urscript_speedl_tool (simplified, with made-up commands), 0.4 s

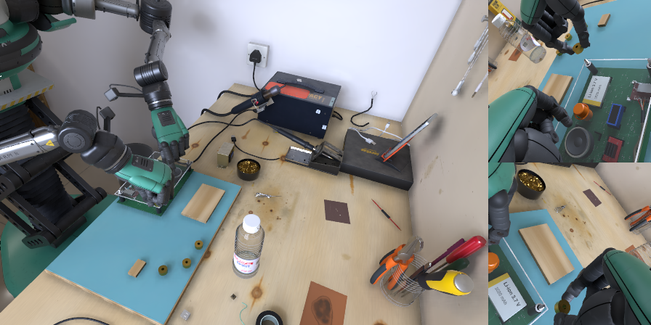R -153 478 426, 0 100 -1, 99 0 15, 5, tips 15 31 125, 16 59 126, 6 44 67, -10 42 59, -21 40 54. L -164 492 578, 0 100 -1, -52 1 86, 32, tips 15 -14 124, 16 -79 126, 6 -43 74, -10 -40 66, -22 -39 60. Base. Camera 558, 5 64 77, 100 -7 0

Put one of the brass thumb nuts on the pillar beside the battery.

right: speedl(in_tool([0.034, -0.013, 0.006, 0.00, 0.00, 0.00]), a=5)
right: rq_move(254)
right: set_thumb([0.000, 0.000, 0.000])
right: set_index([0.000, 0.000, 0.000])
right: set_middle([0.000, 0.000, 0.000])
right: set_ring([0.000, 0.000, 0.000])
right: set_little([0.000, 0.000, 0.000])
left: speedl(in_tool([0.000, 0.000, 0.000, 0.00, 0.00, 0.00]), a=5)
left: rq_move(171)
left: set_thumb([0.000, 0.000, 0.000])
left: set_index([0.000, 0.000, 0.000])
left: set_middle([0.000, 0.000, 0.000])
left: set_ring([0.000, 0.000, 0.000])
left: set_little([0.000, 0.000, 0.000])
set_base([0.000, 0.000, 0.000])
